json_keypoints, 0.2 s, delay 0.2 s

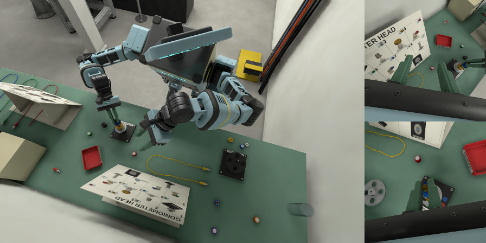R 505 -176 162, 50 47 -73, 69 -72 0, 11. L 605 88 405, 49 -50 -71, -71 -70 -1, 48. Base. Camera 737 287 986, -41 -15 -90, -40 92 3
{"right": {"points": [445.8, -232.9, 249.6, 494.6, -165.0, 162.2, 516.0, -187.2, 162.3]}, "left": {"points": [546.0, 148.0, 490.2, 580.9, 64.1, 404.7, 629.8, 112.1, 405.1]}, "base": [0.0, 0.0, 0.000]}

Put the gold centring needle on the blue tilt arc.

{"right": {"points": [445.8, -232.9, 248.2, 488.7, -158.9, 160.7, 521.8, -193.3, 160.9]}, "left": {"points": [546.1, 148.2, 489.9, 581.0, 64.3, 404.4, 629.9, 112.2, 404.7]}, "base": [0.0, 0.1, 0.000]}
